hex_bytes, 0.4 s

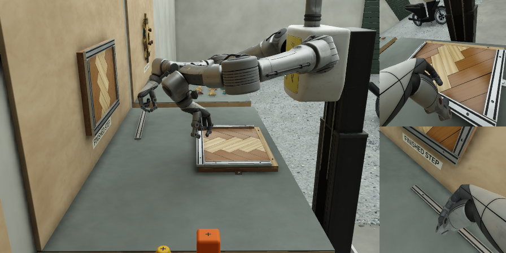R -201 498 1697, 20 96 -19, -93 12 -36, 0, tips 19 45 123, 19 58 124, 7 47 80, -11 43 71. L 43 485 1295, 10 96 -26, -65 -13 -75, 20, tips 16 -26 122, 17 -76 124, 7 -47 80, -11 -43 71. Base. Camera 579, -1 32 95, 100 2 0

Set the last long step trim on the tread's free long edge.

7888557FE7DA8188A5F057DF70D8107EC8EA81980180080980080180B8067FF7FF800800800CE5800800800800800800800800800800800800800800800
